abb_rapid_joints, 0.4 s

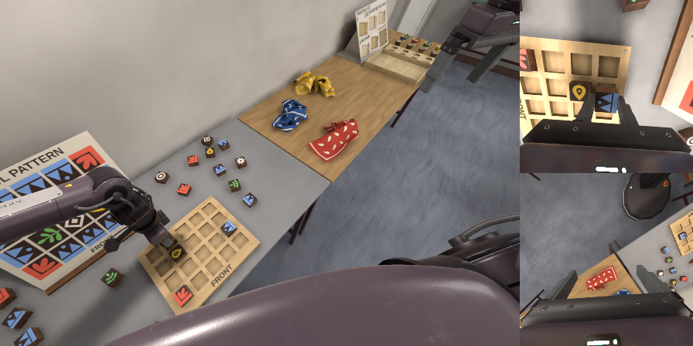R joints -3 143 -5 90 -80 53 94, 396 -500 1283, 0 0 -100, 0 100 0, 110. L joints 78 46 -107 102 -66 -14 84, 421 202 864, 0 0 -100, 87 50 0, 39. Torso joints 814. Base. Camera 126 -22 1515, 56 -17 -81, -28 -96 0
T_ROB_R: MoveAbsJ [-3.2,143.0,-4.9,89.7,-80.1,53.0,93.8], vmax, fine, tool0;
T_ROB_R: g_MoveTo 110.0;
T_ROB_L: MoveAbsJ [77.8,46.5,-106.8,102.4,-66.2,-13.9,84.0], vmax, fine, tool0;
T_ROB_L: g_MoveTo 38.8;
Set_torso [814.0];
Set_base [0.0,0.0,0.0];

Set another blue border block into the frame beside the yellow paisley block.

T_ROB_L: MoveAbsJ [76.4,40.4,-108.7,99.6,-69.2,-19.7,88.7], vmax, fine, tool0;
T_ROB_L: g_MoveTo 28.8;
